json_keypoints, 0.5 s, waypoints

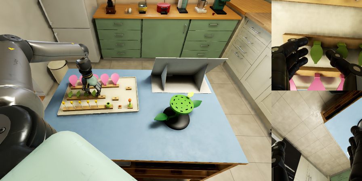R 463 -375 482, 0 0 -100, 0 100 0, 126, tips 0 -75 145, 23 74 147, 0 74 147, -23 74 147. L 455 605 48, -1 0 -100, -60 80 0, 35, tips 0 27 145, 23 -25 146, 0 -25 146, -23 -25 146. Base. Head 34 48. Camera 120 45 717, 56 37 -74, 55 -83 0
{"right": {"points": [463.2, -374.8, 601.7, 463.0, -447.8, 481.7, 463.0, -301.7, 481.7], "thumb": [0.0, -75.3, 145.1], "index": [23.0, 73.6, 146.7], "middle": [0.0, 73.6, 146.7], "ring": [-23.0, 73.6, 146.7]}, "left": {"points": [455.6, 605.1, 167.7, 438.3, 626.8, 47.8, 471.1, 583.0, 47.7], "thumb": [0.0, 27.2, 144.9], "index": [23.0, -25.3, 146.3], "middle": [0.0, -25.2, 146.3], "ring": [-23.0, -25.3, 146.1]}, "base": [0.0, 0.0, 0.000], "head": [0.585, 0.833]}

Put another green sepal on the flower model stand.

{"right": {"points": [463.5, -375.6, 601.3, 463.4, -448.5, 481.3, 463.4, -302.4, 481.4]}, "left": {"points": [455.7, 605.4, 167.5, 441.2, 621.7, 47.6, 467.0, 587.8, 47.5], "thumb": [0.0, 20.3, 144.9], "index": [23.0, -20.5, 146.3], "middle": [0.0, -20.4, 146.3], "ring": [-23.0, -20.6, 146.1]}, "base": [0.0, 0.0, 0.001], "head": [0.587, 0.833]}
